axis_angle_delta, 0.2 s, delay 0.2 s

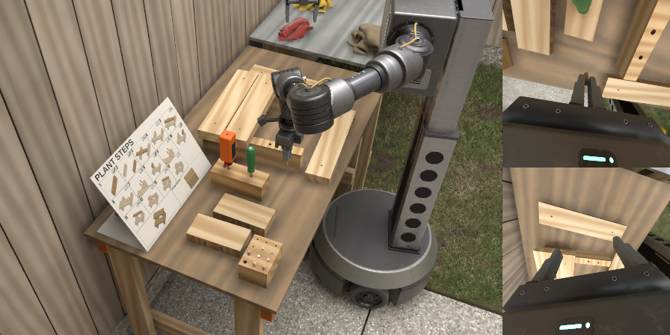R 427 -288 314, 0 -1 -100, -98 -22 0, 95. L 385 344 177, 1 0 -100, -22 -98 0, 8. Base. Camera 261 1587 1338, 14 -70 -70, -98 -19 0

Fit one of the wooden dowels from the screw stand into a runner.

right position: 0.0 -0.1 0.0
left position: 0.1 -13.6 1.1; rotation: -0.59 0.81 -0.01 0.5; gripper: 0.0
